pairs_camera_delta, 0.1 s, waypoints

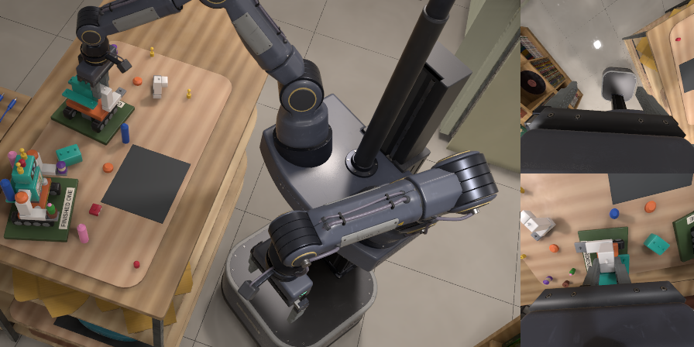R -418 -221 1554, -13 54 83, -41 73 -54, 25. L 25 222 1117, -13 54 83, -60 -71 36, 110. Base. Camera 2237, 13 -54 -83

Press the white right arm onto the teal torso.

R: position x=-2 y=+0 z=+2 rotation rx=+0.2 ry=+0.2 rz=+0.4 grip=+11 | L: position x=-2 y=+0 z=+0 | base forward=+0 left=+0 turn_left=+0.0
